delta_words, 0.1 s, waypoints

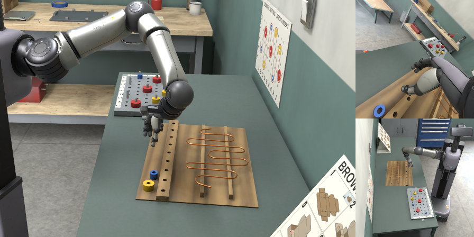R -53 599 1124, -20 98 -5, -29 -1 96, 47, tips 13 9 104, 20 69 106, 6 69 105, -8 33 56. Base. Camera 689, 2 43 90, 100 -4 0

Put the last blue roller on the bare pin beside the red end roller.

R right 16 down 29 near 67 ccw 2 open 1t501500500i500500500m500500500r500500500 B500500500
